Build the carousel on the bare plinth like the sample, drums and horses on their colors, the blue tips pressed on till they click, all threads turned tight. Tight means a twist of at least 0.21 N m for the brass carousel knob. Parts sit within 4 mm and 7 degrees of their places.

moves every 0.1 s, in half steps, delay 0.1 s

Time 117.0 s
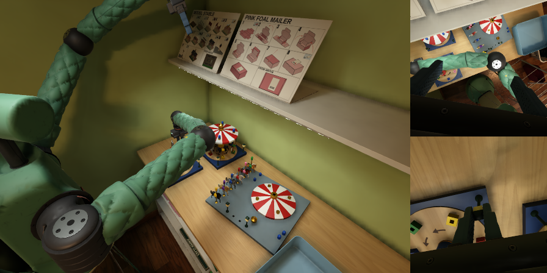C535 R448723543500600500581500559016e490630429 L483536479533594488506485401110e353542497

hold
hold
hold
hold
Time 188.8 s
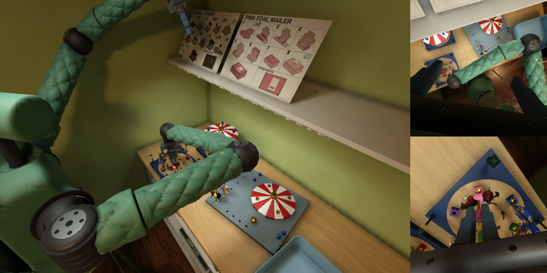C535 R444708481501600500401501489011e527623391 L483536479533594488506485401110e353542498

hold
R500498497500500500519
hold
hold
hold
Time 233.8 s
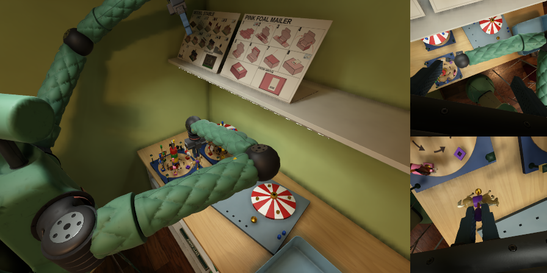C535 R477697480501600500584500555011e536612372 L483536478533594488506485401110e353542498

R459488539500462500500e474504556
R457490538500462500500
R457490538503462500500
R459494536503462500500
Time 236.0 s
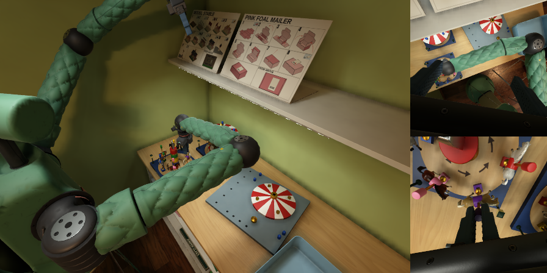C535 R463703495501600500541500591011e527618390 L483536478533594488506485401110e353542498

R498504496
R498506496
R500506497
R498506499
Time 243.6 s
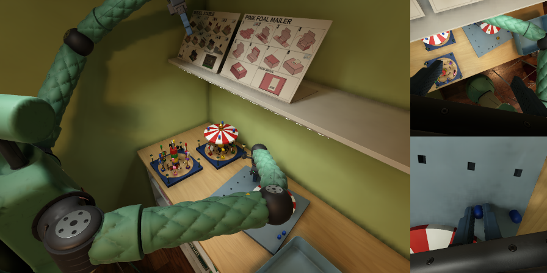C535 R565735467499600500540500592015e545635347 L484536478533594488506485401110e352542498

R491446447
R490456423
R488472409
R489478404e507488427
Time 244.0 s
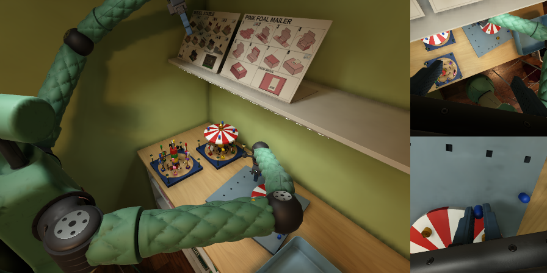C535 R564726456500600500540500592015e547631336 L483536478533594488506485401110e352542498

R486480408 Le519508502
R485484409e502494427 Le521512499
R487494416e500498436
R493502448e499502469
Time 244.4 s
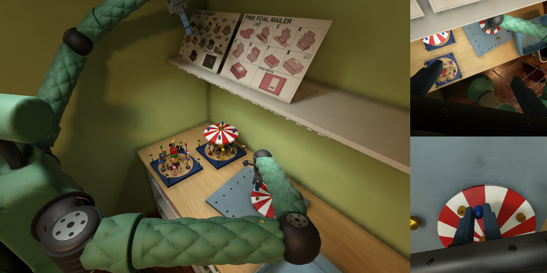C535 R561723436500600500540500592015e549628315 L483537478533594488506485401110e352542498

R495520478
R498516496
hold
hold
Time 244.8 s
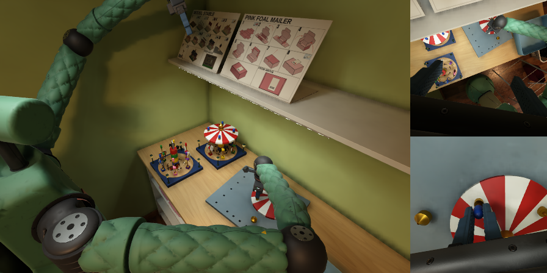C535 R561725429499600500540500592015e549628309 L483536478533594488506485401110e353543497

hold
hold
hold
R497500500
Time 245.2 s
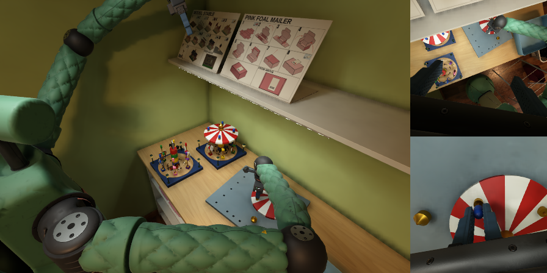C535 R561725429499600500540500592015e549628309 L483536478533594488506485401110e353543497

R497504500
R497506500
R497508500
R497508498
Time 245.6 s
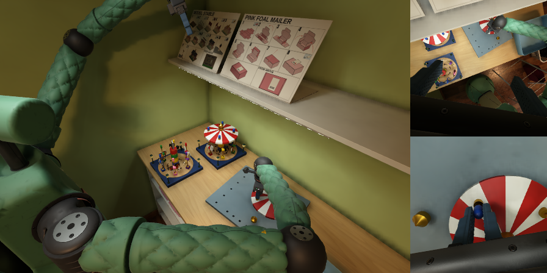C535 R561727429499600500540500592015e549629309 L483536478533594488506485401110e353543497

R497506498
R496506499
R497508500
R497508500
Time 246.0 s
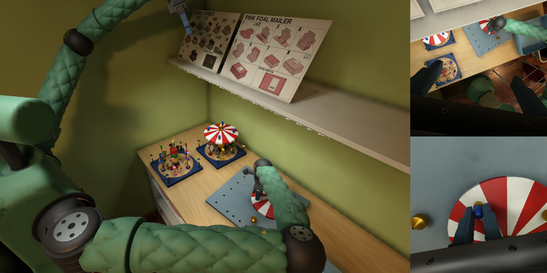C535 R561729429499600500540500592015e549630310 L483536478533594488506485401110e353543497

R498512499
R497516498
R497522498
R497524498
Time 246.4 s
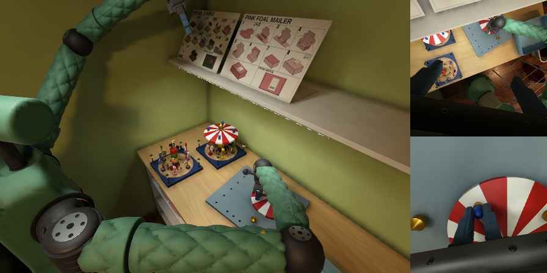C535 R561730429500600500540500592016e549630310 L483536478533594488506485401110e353543497

R497522498
R497498500
hold
R497498500
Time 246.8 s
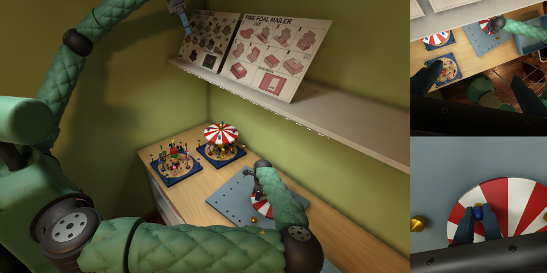C535 R561730429500600500540500592015e549631310 L483536478533594488506485401110e353543497

hold
hold
L491496498
R496494499
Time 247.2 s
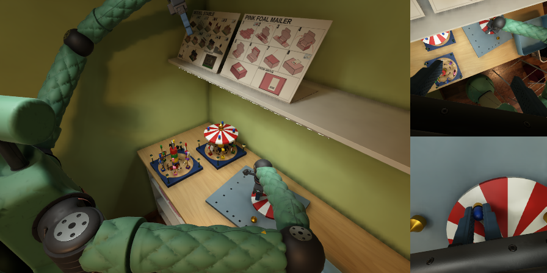C535 R561730429499600500540500592015e549631310 L484536478533594488506485401110e353543497

hold
hold
hold
R496498499500500500510
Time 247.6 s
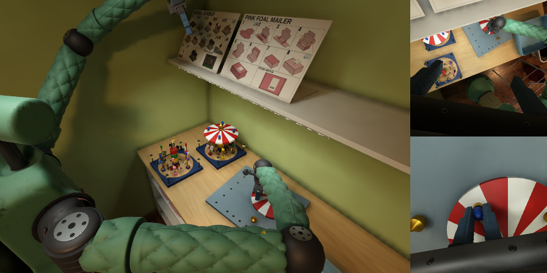C535 R561730429499600500540500592015e549631310 L483536478533594488506485401110e353543497

R497496498501500498508
R497484498
R496472499 L496498499
R497466500
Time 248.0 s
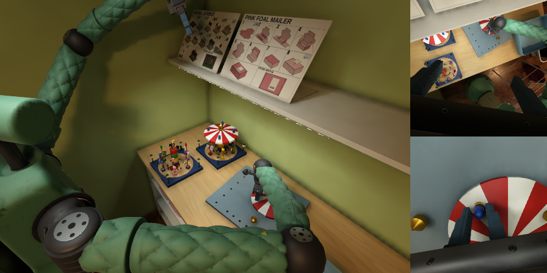C535 R561728429500600501540499592023e549630309 L483536478533594488506485401110e352543498

R500470500
R498480499
R497490500
hold
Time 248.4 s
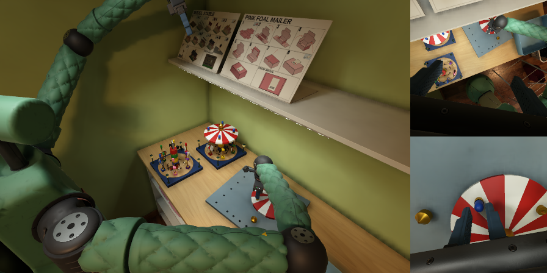C535 R561724429500600501540499592023e548629308 L483536478533594488506485401110e352543498

R497496500500500500477
hold
hold
hold
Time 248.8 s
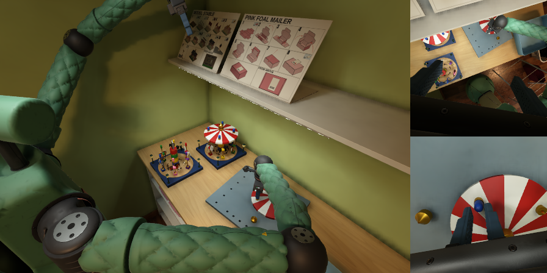C535 R561724429500600501540499592009e548629308 L483536478533594488506485401110e353543498

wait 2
R498498499
R498504499
R496510499
R497512500
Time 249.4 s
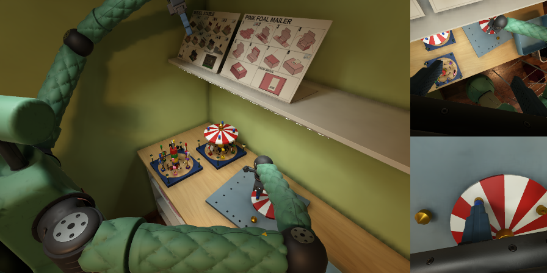C535 R561725429500600501540499592000e548629308 L483536478533594488506485401110e353543498

R497518500
R497524498
R497528498
R497528498
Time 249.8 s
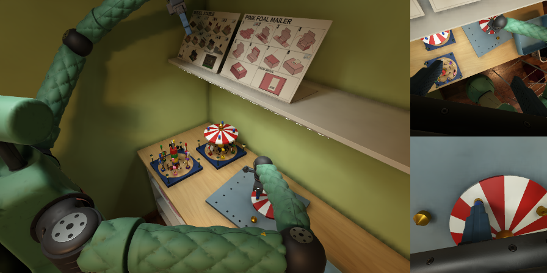C535 R561725429500600501540499592000e548629309 L483536478533594488506485401110e353543498

R497526498
R497516498
R497502498
R497492498
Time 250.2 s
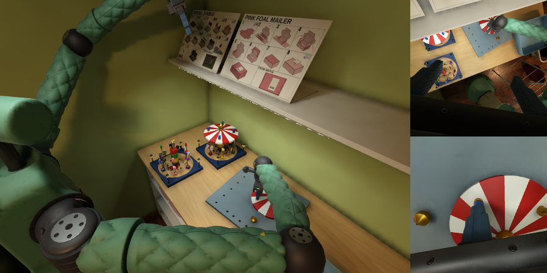C535 R561725429500600501540499592000e548630309 L483536478533594488506485401110e353543498

R496482499
R494480498
hold
hold
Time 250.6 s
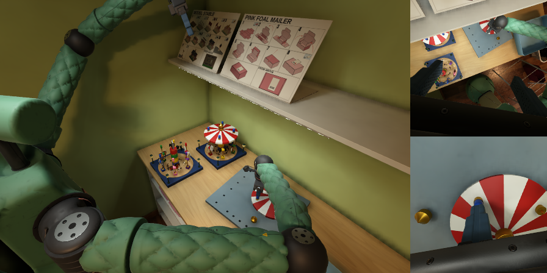C535 R561724429500600501540500592000e548629308 L484537478533594488506485401110e353543497

hold
R501484508498500499531e503494528
R505474522
R513484554
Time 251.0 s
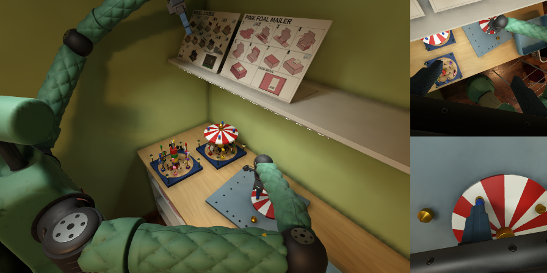C535 R561721430500600500540500592000e549627310 L483536478533594488506485401110e353543497

R522504581
R525514597
R525516597e492524619
R527514598500500500500e486522624 Le520506501
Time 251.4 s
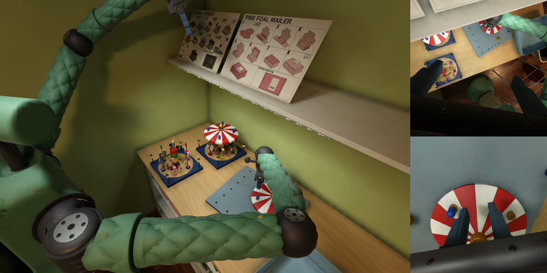C535 R567723448500600500540500591031e548630330 L483536479533594488506485401110e353544497

R528512596e480526625
R528512596
R523516587
R518510571
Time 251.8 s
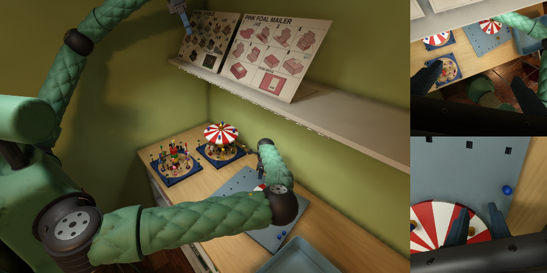C535 R573726468499600499540501591031e544634352 L483536478533594488506485401110e352543497

R511506547
R505500522
hold
hold
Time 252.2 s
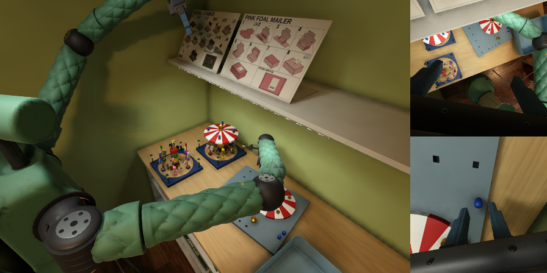C535 R576728477499600499540501591031e542636359 L483536478533594488506485401110e353543497

hold
R497516498
R496536499
R496540499
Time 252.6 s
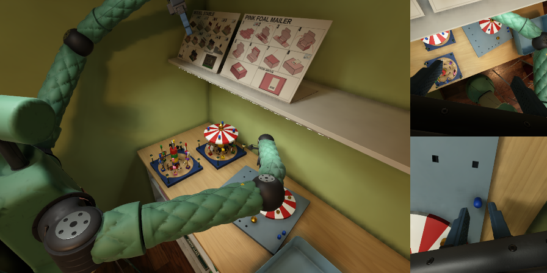C535 R576729477500600500540500592031e542636360 L483536478533594488506485401110e352543497

R497528500
R497512498
R497500498
hold
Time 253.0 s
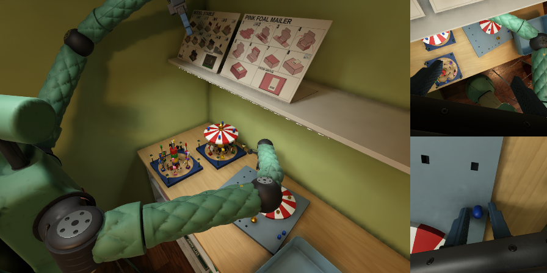C535 R575737477500600500540500592031e541640361 L484537478533594488506485401110e353543497

R496496499500502497469
R497496500
R497496500500500500500
hold
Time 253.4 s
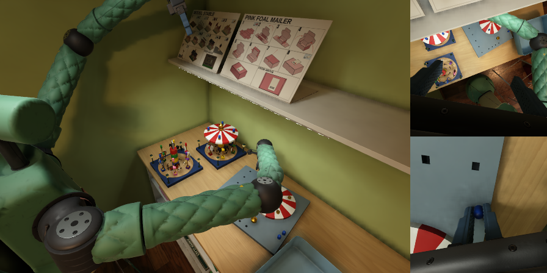C535 R575736477501600500541500591015e541640361 L483536478533594488506485401110e352543497

R498494499
R500478497
R502460491
R515448468
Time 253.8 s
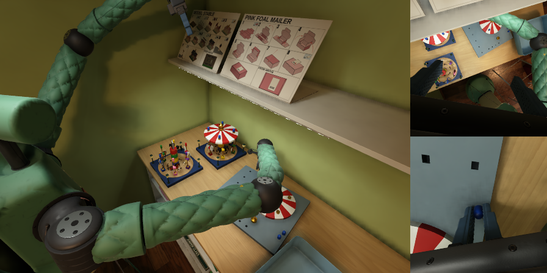C535 R576735477500600500541500591015e541639360 L484536478533594488506485401110e353543497

R530446440
R545456418e515486448
R549468409e514492447
R550474407e510496442
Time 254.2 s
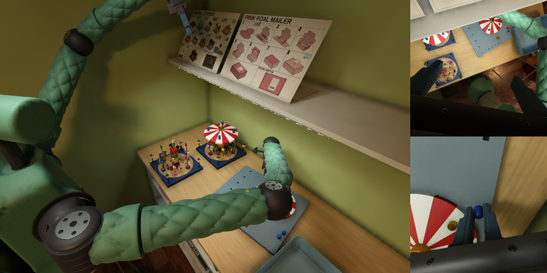C535 R583725463501600500541500591015e546633344 L483536478533594488506485401110e353543497

R553476404e509496441
R549478409e507496449
R552478409
R548490413
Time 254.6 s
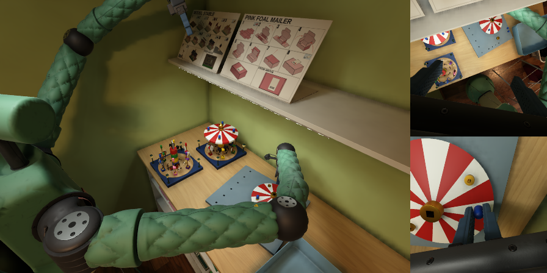C535 R595720443500600500541500591015e548629327 L483537478533594488506485401110e352543497

R543504420
R523522452
R509532479
R498522499
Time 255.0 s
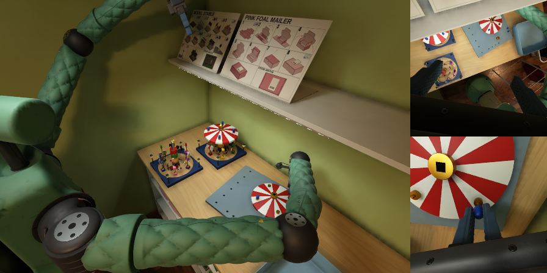C535 R603723429500600500541500591015e549632320 L483536478533594488506485401110e352543498

hold
hold
hold
hold
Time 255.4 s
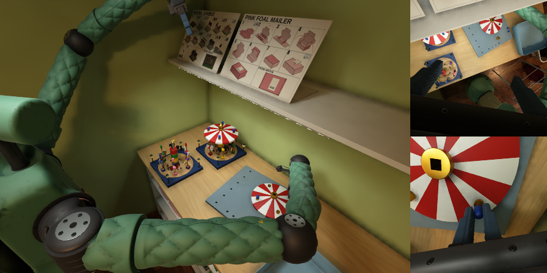C535 R603726429500600500541500591015e549632319 L483537478533594488506485401110e352543498

hold
hold
R497498500
R499500502
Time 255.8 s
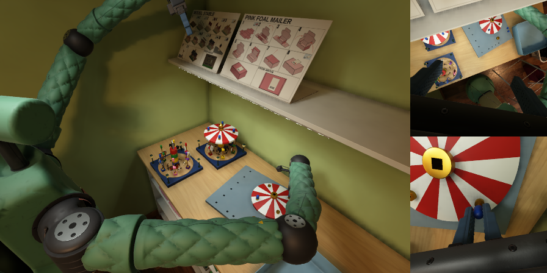C535 R603725429500600500541500591015e549632320 L483536478533594488506485401110e352543497

R499502502
R497502500
R497504498
R497506498
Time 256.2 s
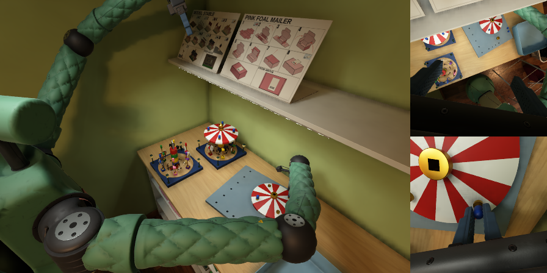C535 R603727430500600500541500591015e549633320 L483536478533594488506485401110e352543497

R498506499
R497506500
R497506500
R497504500
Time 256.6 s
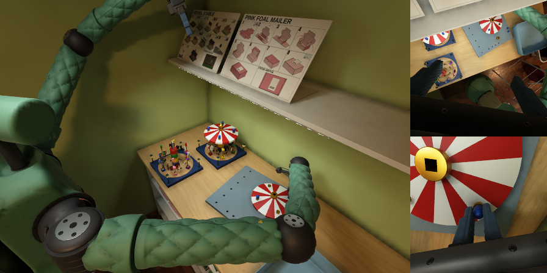C535 R604729429500600500541500591015e549634321 L483536478533594488506485401110e352543497

R496496499
hold
R498496499
hold
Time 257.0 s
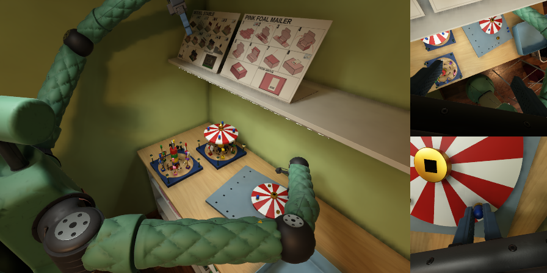C535 R603729430500600500541500591015e549634321 L483536478533594488506485401110e352543497

hold
hold
R497496498500500500510
R497494498500500500508
R497484500
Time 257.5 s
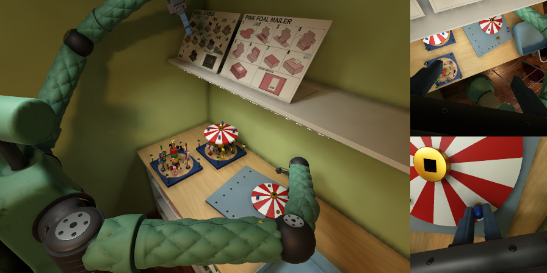C535 R603729429500600500541500591015e549634321 L483536478533594488506485401110e352543497

R497474500
R497470500
R497476500
R497484500
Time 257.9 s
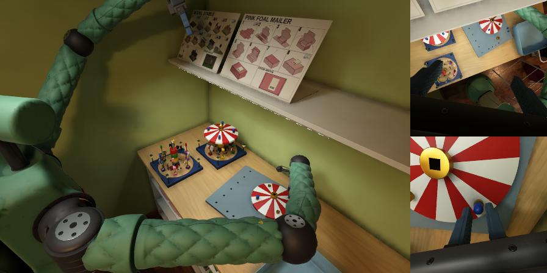C535 R604725429500600500541500591023e549632320 L483536478533594488506485401110e352543497

hold
hold
R497496500500500500477
hold
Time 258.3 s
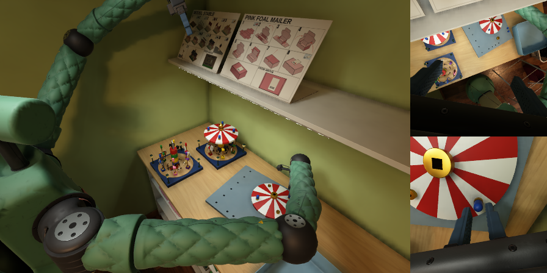C535 R604724429500600500541500591023e549632320 L483536478533594488506485401110e352543497

hold
hold
R496498499
R497506500
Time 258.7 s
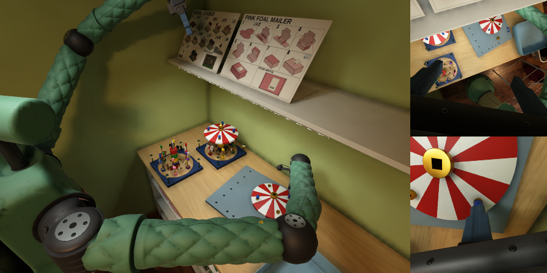C535 R604724429500600500541500591000e549632320 L483536478533594488506485401110e352543498

R498512499
R498512499
R497520498
R497526498
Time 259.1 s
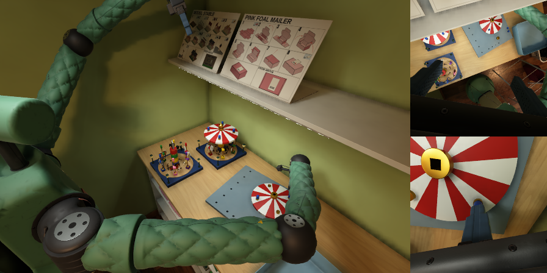C535 R604725430500600500541500591000e549633320 L483536478533594488506485401110e352543498

R497528498
hold
R497520498
R497508498
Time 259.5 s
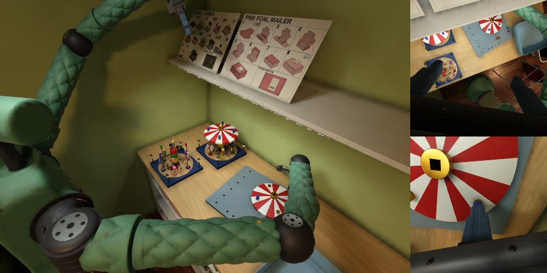C535 R604725430500600500541500591000e549633321 L483536478533594488506485401110e353543497

R497496498
R497484498
R497480498
R494480498
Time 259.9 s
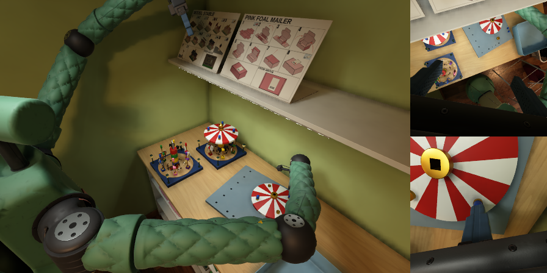C535 R604725430500600499541501591000e549633320 L484537479533594488506485401110e353543497

hold
hold
hold
R497486495500498497531
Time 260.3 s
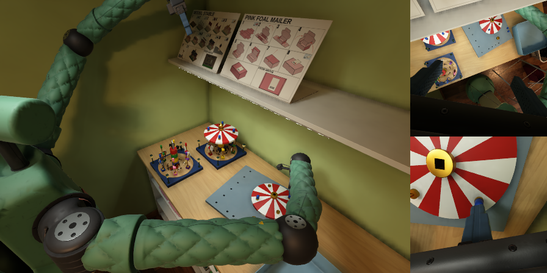C535 R603723429500600500541500591000e549632319 L483536478533594488506485401110e352543497

R488474483500494497500
R475480455498486493500
R460498428497478490500e499492443 L492496497
R451508413496474489500
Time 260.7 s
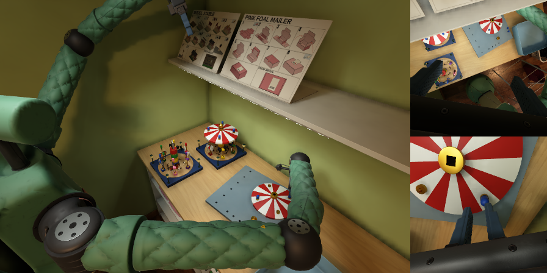C535 R601720425503600499536500593030e549630313 L484537478533594488506485401110e352543497

R451508413496474489500
R451512410497474488500
R453514414497474488500
R451514413497474490500
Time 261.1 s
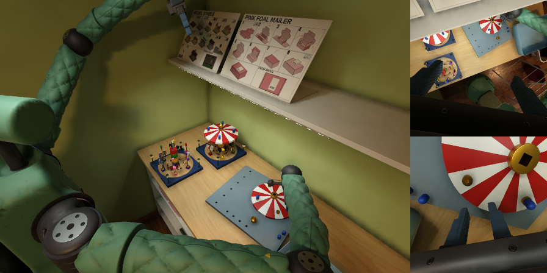C535 R590723404514599499515499599031e545629286 L483536478533594488506485401110e352543498

R451510413499472489500
R453508417499474489500
R457508422500476490500e475502429
R466508440501484493500
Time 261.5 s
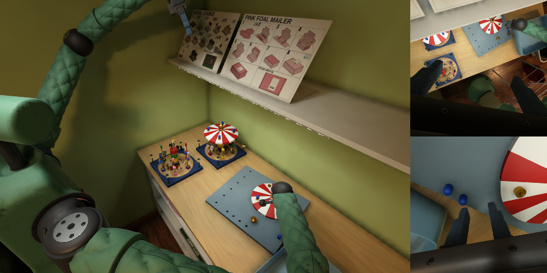C535 R582726387521598501497500600031e540630270 L483536478533594488506485401110e352543498

R475504460
R485502480
hold
hold
